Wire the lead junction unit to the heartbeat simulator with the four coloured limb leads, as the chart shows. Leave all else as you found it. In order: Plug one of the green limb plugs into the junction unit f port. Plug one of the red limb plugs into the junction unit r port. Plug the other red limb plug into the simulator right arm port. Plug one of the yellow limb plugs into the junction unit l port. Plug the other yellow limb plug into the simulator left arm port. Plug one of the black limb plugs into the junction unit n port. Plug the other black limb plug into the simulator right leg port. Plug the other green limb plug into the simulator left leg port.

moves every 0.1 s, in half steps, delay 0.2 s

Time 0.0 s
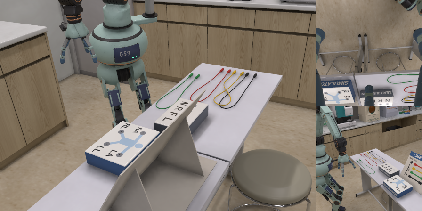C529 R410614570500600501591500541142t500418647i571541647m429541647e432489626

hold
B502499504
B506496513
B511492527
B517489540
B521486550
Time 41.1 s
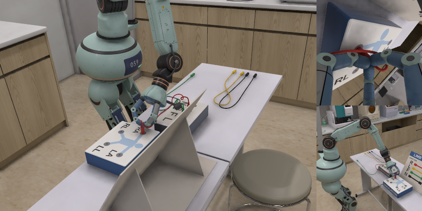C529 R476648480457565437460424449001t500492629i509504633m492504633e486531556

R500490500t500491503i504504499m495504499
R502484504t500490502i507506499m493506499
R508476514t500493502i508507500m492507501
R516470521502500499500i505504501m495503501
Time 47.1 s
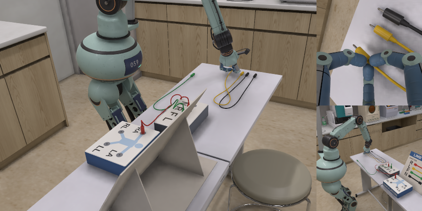C529 R584662625532584545453555431005t500487631i509504633m491504632e525533605

R493478490t500504498i490496493m510496493
Ri489495493
Ri489496493m511496493
Rt500502500
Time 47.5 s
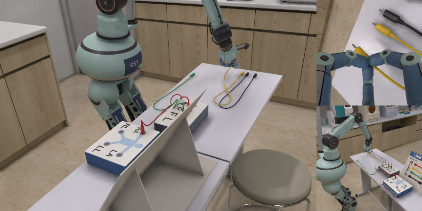C529 R583657623532584545453555431002t500490629i508502633m491502632e523529604

R497496497498500501500
R481480478493504508500
R464460455488508517500t500503499i488496492
R451446441483508521500m512497492
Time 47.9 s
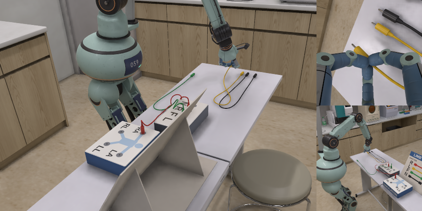C529 R582657622531584544452554431002t500491630i508502633m491502633e522528604

R446440435480508524500
R445440433481510526500
R443442434479510527500
R441446428478510528500
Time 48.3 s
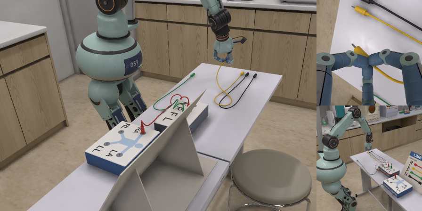C529 R571645608520593531440536429001t500491630i508502633m491502633e514516603

R440450426478510528500
R441460424478510528500
R439468420478510528500
R438476416478510528500
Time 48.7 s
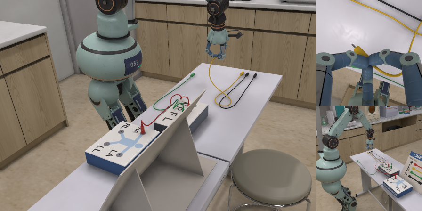C529 R558634592503599515430513430001t500491630i508502633m491502633e506505603

R438484416479510527500
R437492415479510525500
R437498415479510525500
R436502413478510528500
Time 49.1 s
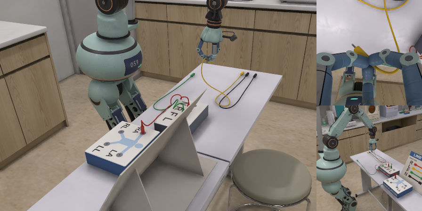C529 R544629573485599500425489435001t500491630i508502633m491502633e501502600

R437502415478510528500
R439502414479510525500
R438502412480508523500
R437502410481508522500
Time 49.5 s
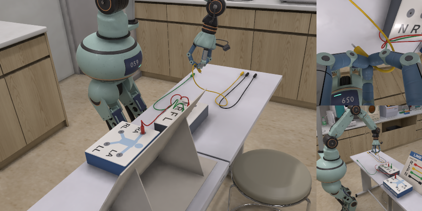C529 R530629554467593487424465445001t500491630i508502633m491502633e501505594

R442502412483508521500
R443502409483506521500
R442502408484506518500
R442502408486506517500
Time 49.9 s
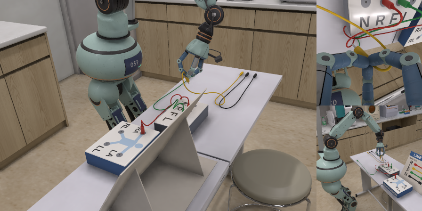C529 R517629534452585478428447455001t500491630i508502633m491502633e501511586

R447502408486506517500
R459504405484506518500
R474506400482506519500
R503522406484506518500
